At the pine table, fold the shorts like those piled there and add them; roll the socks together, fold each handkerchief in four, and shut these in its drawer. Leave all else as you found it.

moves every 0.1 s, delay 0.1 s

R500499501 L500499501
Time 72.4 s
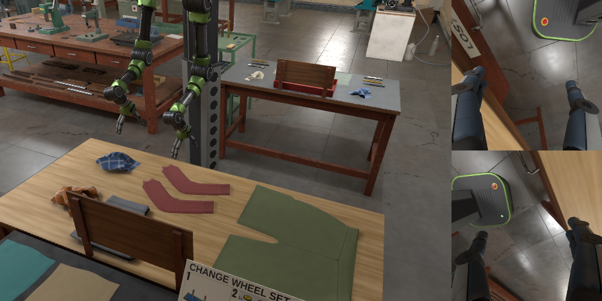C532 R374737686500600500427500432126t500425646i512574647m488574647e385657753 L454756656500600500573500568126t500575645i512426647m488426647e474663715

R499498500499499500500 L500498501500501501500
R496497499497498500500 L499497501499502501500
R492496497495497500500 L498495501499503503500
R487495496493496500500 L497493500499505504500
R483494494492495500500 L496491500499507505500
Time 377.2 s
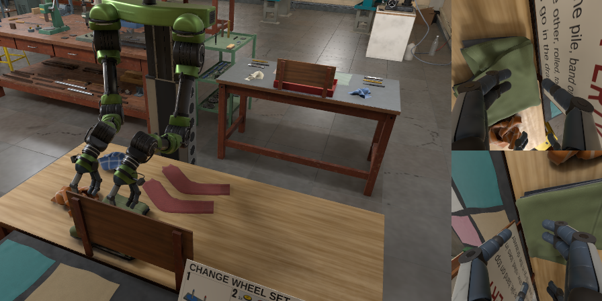C532 R377710504488594468543534583049t500466645i512533646m488533647e375685619 L416710488488594468442467426050t500534646i512467646m488467647e453698596

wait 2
B500502500
B499506500
B497512500
B496520500
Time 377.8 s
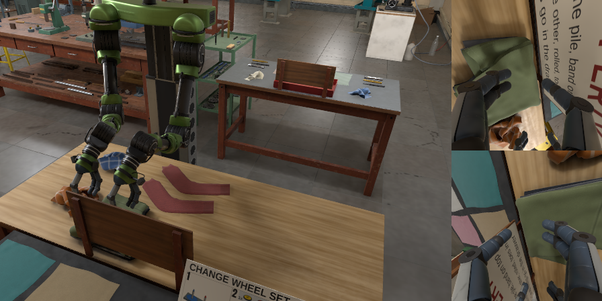C532 R379710504488594468543534583049t500466645i512533646m488533647e378685618 L417710488488594468441467426050t500534646i512467646m488467647e456698596

B495527500
R503498501 B493533500
B492538500
B491543500
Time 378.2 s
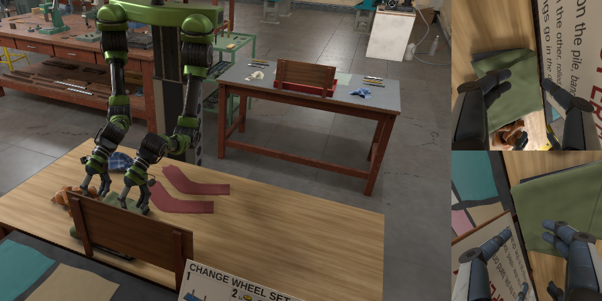C532 R392710502488594468543534583049t500466645i512533646m488533647e392685616 L431710486488594468441467426050t500534646i512467646m488467647e470698593

B490548500
B489553500
B488556500
B488559500
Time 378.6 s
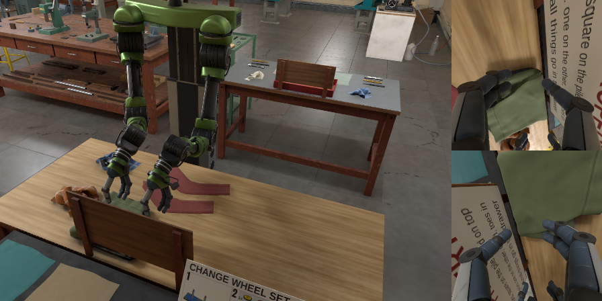C532 R413710498488594468543534583049t500466645i512533646m488533647e415685612 L452710482488594468441467426050t500534646i512467646m488467647e493698589

B487562500
B487564500
B487565500
B487565500
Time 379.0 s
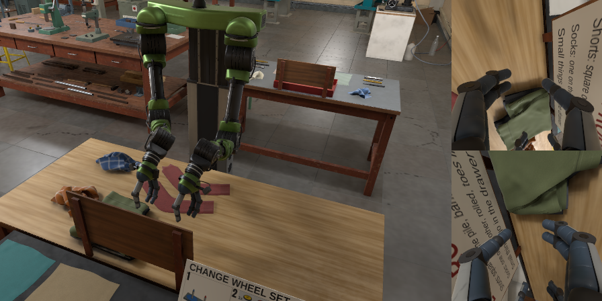C532 R442710493488594468543534583049t500466645i512533646m488533647e443685607 L481710477488594468441467426050t500534646i512467646m488467647e521698584

B486565500
B486564500
B487562500
B488559500
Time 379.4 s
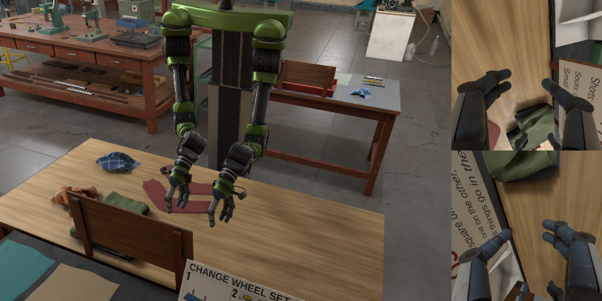C532 R470710488487594468543534583049t500466645i512533646m488533647e471685602 L509710472488594468441467426050t500534646i512467646m488467647e549698579

B489556500
R498500501 B489552500
B490548500
B491543500
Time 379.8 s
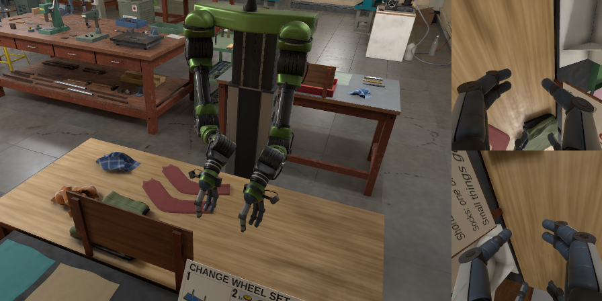C532 R495710483487594468543534583049t500466645i512533646m488533647e495685598 L534710467488594468441467426050t500534646i512467646m488467647e573698575

B492538500
B493532500
B495526500
B496519500
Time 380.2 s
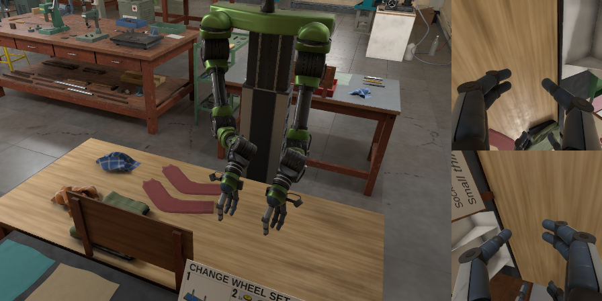C532 R511710481487594468543534583049t500466645i512533646m488533647e509685595 L550710465487594468442467426050t500534646i512467646m488467647e588698572

B497513500
hold
hold
hold
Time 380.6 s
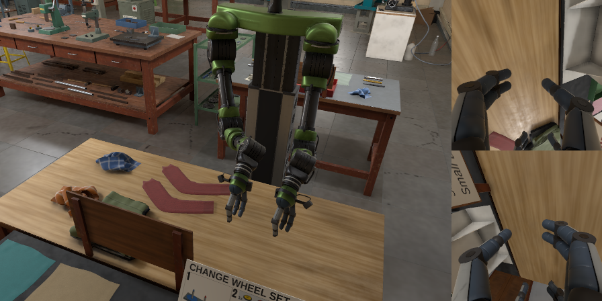C532 R516710480487594468543534583049t500466645i512533646m488533647e513685595 L555710464487594468441467426050t500534646i512467646m488467647e591698572

hold
hold
hold
hold
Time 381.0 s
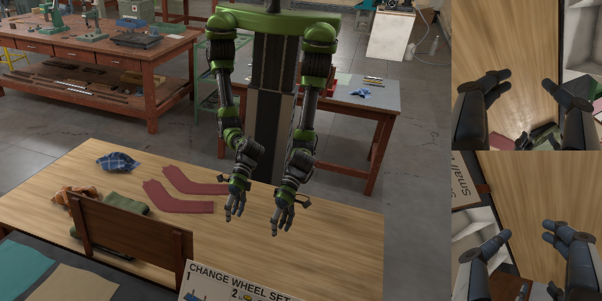C532 R515710480488594468543534583049t500466645i512533646m488533647e513685595 L554710464488594468441467426050t500534646i512467646m488467647e591698572

hold
hold
hold
R500497501 L500497501
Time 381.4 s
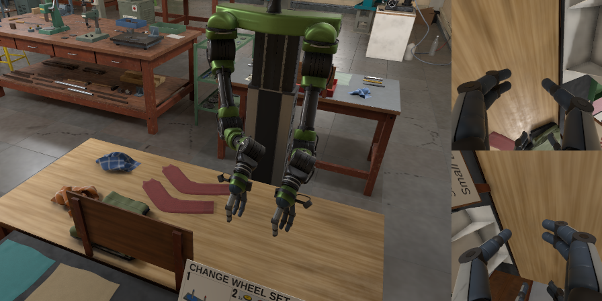C532 R515710480488594468543534583049t500466645i512533646m488533647e513685595 L554710464488594468441467426050t500534646i512467646m488467647e591698572

R500492501e500492499 L500492501e500492499
R500485501e500484499 L500484501e500485499
R499477502e500477499 L499477502e500477499
R499471502e500473498 L499471502e499474498
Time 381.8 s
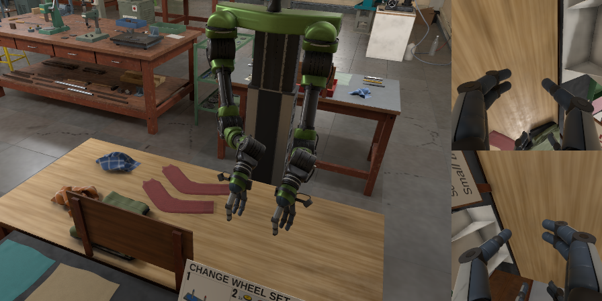C532 R515707480487594468543534583049t500466645i512533646m488533647e513681595 L554706464488594468441467426050t500534646i512467646m488467647e591694572

R499468502e500472498 L499469502e499472497
R500468501e500472497 L500468501e499472497
R500471501e500472498 L500471501e499473497
R500472501e500473498 L500472501e500473498
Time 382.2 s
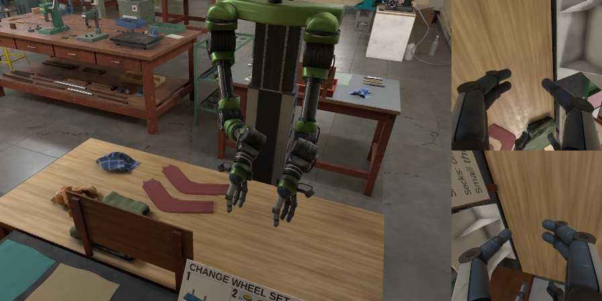C532 R515696480487594468543534583049t500466645i512533646m488533647e513672594 L554696464488594468441467426050t500534646i512467646m488467647e591685571

R499475502e500473499 L499475502e500474499
R499474502e500473499 L499474502e500474499
R499474502e500473499 L499474502e500474499
R499474502e500473499 L499474502e500474499
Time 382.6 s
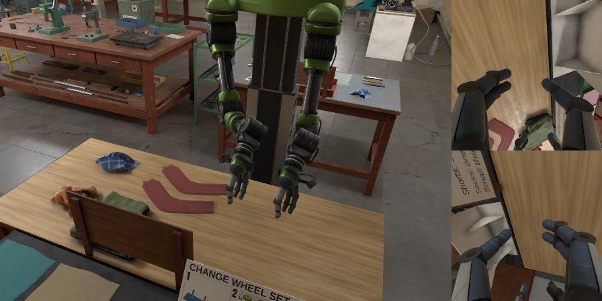C532 R515687480487594468543534583049t500466645i512533646m488533647e513663594 L554687464488594468441467426050t500534646i512467646m488467647e591676571

R500473501e500473498 L500473501e500473498
R500473501e500473498 L500473501e500473498
R500473501e500473498 L500473501e500473498
R499474502e500473499 L499474502e499474499
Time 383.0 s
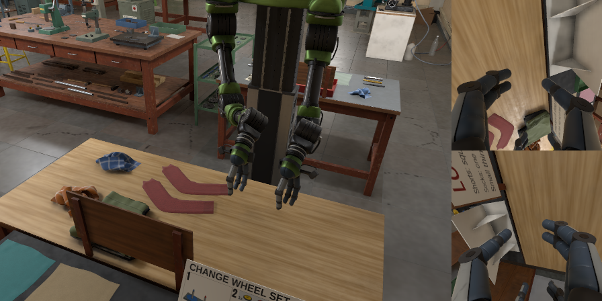C532 R515678480488594468543534583049t500466645i512533646m488533647e513654594 L554678464488594468441467426050t500534646i512467646m488467647e591667571

R499476502e499474499 L499476502e500474500
R499480502e499475500 L499480502e500475501
R499487502e499481500 L499487502e500482501
hold
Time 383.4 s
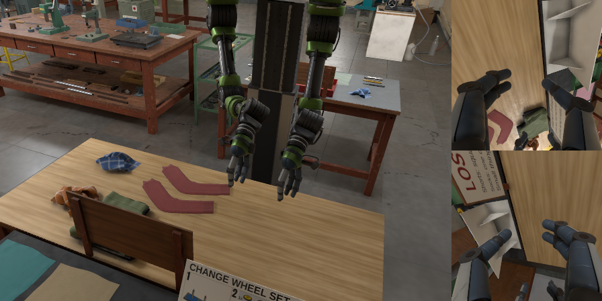C532 R515670480488594468543534583049t500466645i512533646m488533647e513646595 L554670464488594468441467426050t500534646i512467646m488467647e591658572

hold
hold
R497500504500501500500t500504500i500496500m500496500 L498499503500501500500t500496500i500504500m500504500
R494500507500503499500t500506499i500495499m500495499 L496500506t500494499
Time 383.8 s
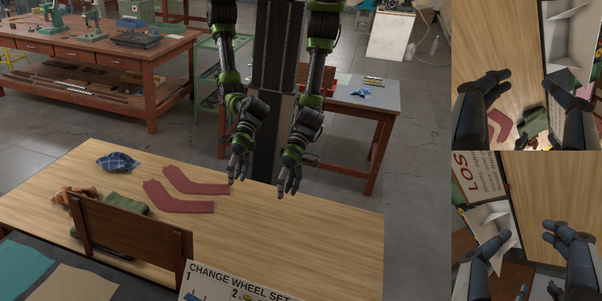C532 R515670480488594468543534583049t500466645i512533646m488533647e513645595 L554670464488594468441467426049t500534646i512467646m488467647e591658572

R491502511500505499500t500502500i500497500m500497500 L493502509500502499500t500497500i500503500m500503500
R488503513500507498500t500507499i500494499m500494499 L490503512501503499500t500493498i500505499m500505499
R485504516500510498500t500514497i500489498m500489498 L487505515501505498500t500501500i500501500m500501500
R482506519500511498500t500499501i500500501m500501501 L485507517502506498500
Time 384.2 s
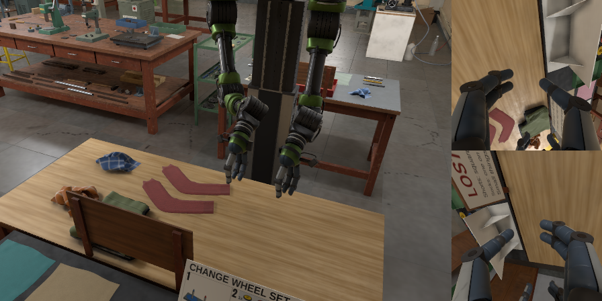C532 R512671483487594469549533581037t500473645i512527646m488527646e512647597 L552671467487594469439468427038t500527645i512472646m488472646e590659574

R479508522500513497500m500504501 L483510520502506498500
R476510525501515497500 L481511522502507498500
R473511529501517496500i500503500 L478512525502508498500
R470512531501518496500 L476514528502509497500
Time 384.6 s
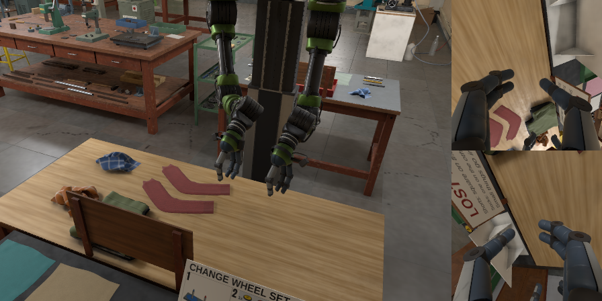C532 R505674491486595472563531572040t500471646i512528647m488528647e509651602 L546675473488595472433471432041t500530645i512471646m488472647e589660578

R468514533501519496500 L475516529503509497500
R467515534501520496500 L474516529503509497500
R468516534501521496500 L475517529503510497500
R468517534501521496500 L475517529502510497500
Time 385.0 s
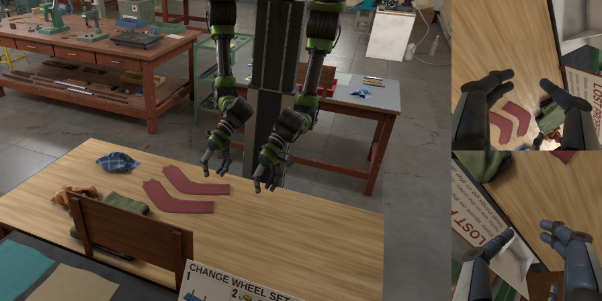C532 R494679502485596476579527555042t500470646i512529647m488529647e506656609 L538681483488596476425476439041t500530645i512471646m488472647e588662583

R468517534501520496500 L475518529503510497500
R468517534501520496500 L475519529503510497500
R468518534501520496500 L475519529503510498500
R468519534501521496500 L475519529503510498500
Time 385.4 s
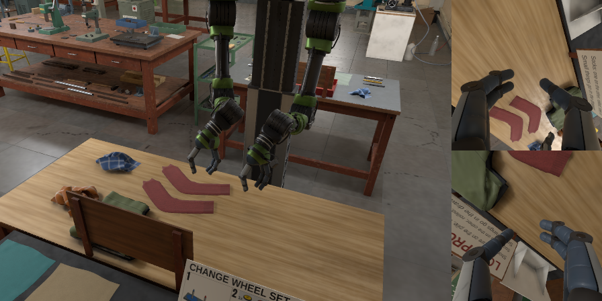C532 R483686514484597480591522534042t500470646i512529647m488529647e502660615 L529687493490598481417481448041t500530645i512471646m488472647e587664587

R467519534501521496500 L476520528503509497500
R467519534501520496500 L476520528503509497500
R468520533501520496500 L476521527502509497500
R468521534501520496500 L476521527502509498500
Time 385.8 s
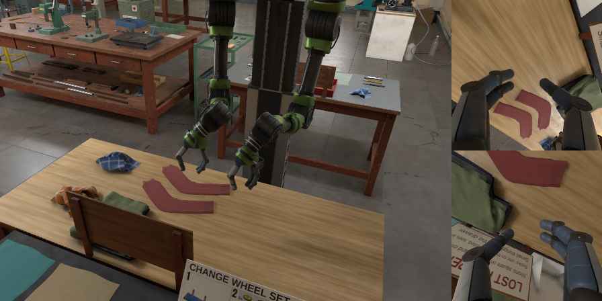C532 R472693526485598485598517511042t500470646i512529647m488529647e499662621 L521694503491598485411485457041t500530645i512471646m488472647e586664590

R468521534501521496500 L476521528502509498500
R468521534501520496500 L477522528503509498500
R468522534501520496500 L477523527503509497500
R468523534502520496500 L478523526503509497500
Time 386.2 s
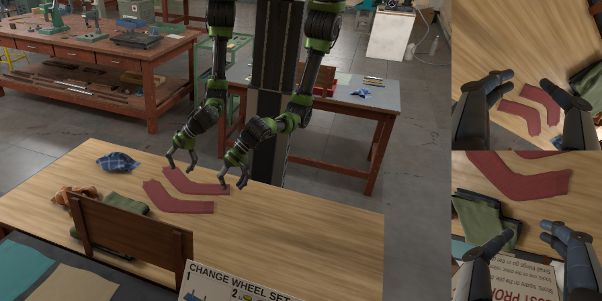C532 R461700537487599489598511487042t500470646i512529647m488529647e495664626 L512702512493599489406489467041t500530645i512471646m488472647e584665593

R468524533501520496500 L477523526502509498500
R468525534501520496500 L478524526502508498500
R468526534501520496500 L478525526502508498500
R469526534501521496500 L478525526502508498500
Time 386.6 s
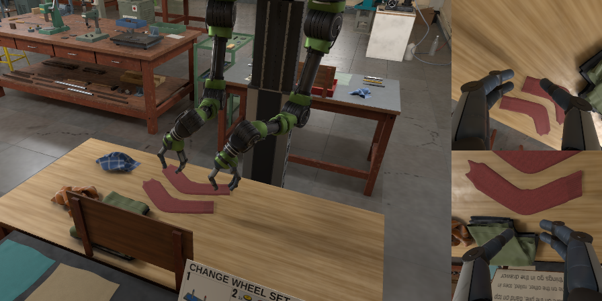C532 R450709549490599493593506464042t500470646i512529647m488529647e492665631 L504711521495600492403493476041t500530645i512471646m488472647e582665594

R469526534501521496500 L479525526503509498500
R469527534501520496500 L479525525503509498500
R469528533501520496500 L480525524503508498500
R469528533501519496500 L480525523502508498500
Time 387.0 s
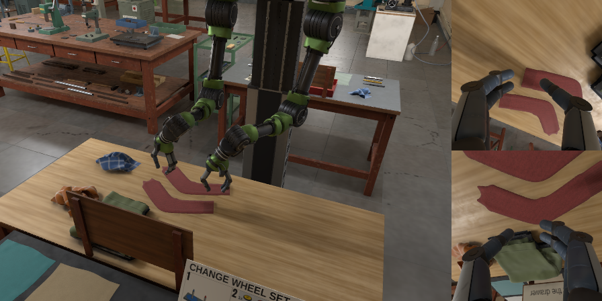C532 R439719561494600496581502442042t500470646i512529647m488529647e489666633 L497720530498600496401497486042t500530645i512471646m488472647e578664594

R471526531501518496500 L482524522502508498500
R474524528501517497500 L483522521502507498500
R477521525501515497500 L485519518501506498500
R480519522500513498500 L487517516501505499500
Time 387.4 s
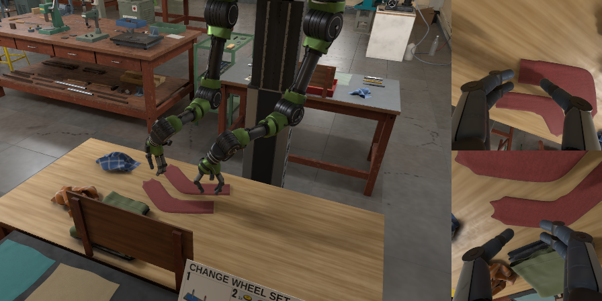C532 R429728571498600497567499425042t500470646i512529647m488529647e485665634 L490729538501600498400500495042t500530645i512471646m488472647e574662594

R483516519500511498500 L490515513501505499500
R486513516500509499500 L492512511501504499500
R490510512501507499500 L494509509501503499500
R492507509501506499500 L496507507501502500500
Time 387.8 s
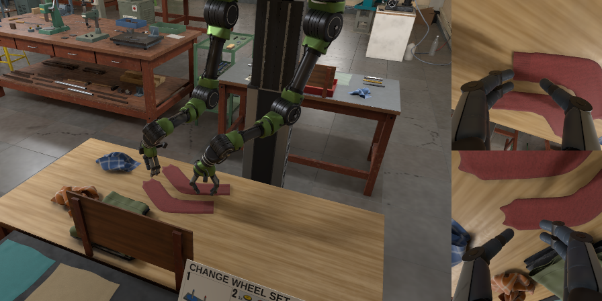C532 R423734578501600498556498417042t500470646i512529647m488529647e483665634 L486734542502600499400502501042t500530645i512471646m488472647e571661593

R496504506 L498504504
hold
hold
L501499501
